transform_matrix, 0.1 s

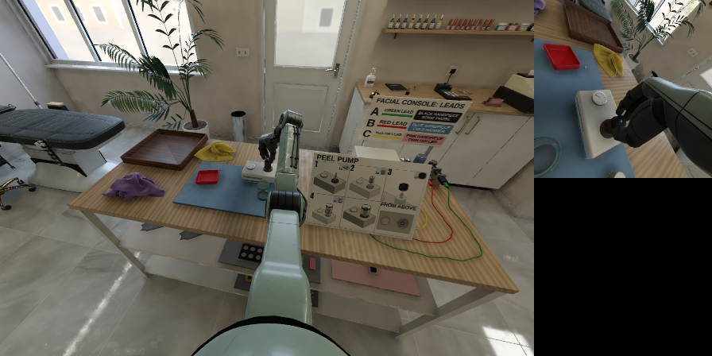R 875 32 146, 0 0 -100, 82 57 0, 25, tips 20 33 149, 31 78 150, 8 77 150, -14 51 67. Camera 114 4 691, 75 3 -66, 4 -100 0
matrix: -0.569 0.822 -0.001 0.875 0.822 0.569 0.002 0.032 0.002 0.000 -1.000 0.146; gripper: 0.025; thumb: 0.020 0.033 0.149; index: 0.031 0.078 0.150; middle: 0.008 0.077 0.150; ring: -0.014 0.051 0.067

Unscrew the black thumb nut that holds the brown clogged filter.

matrix: -0.370 0.929 -0.001 0.875 0.929 0.370 0.002 0.032 0.003 0.000 -1.000 0.145; gripper: 0.030; thumb: 0.020 0.030 0.149; index: 0.031 0.080 0.150; middle: 0.008 0.080 0.149; ring: -0.014 0.051 0.068
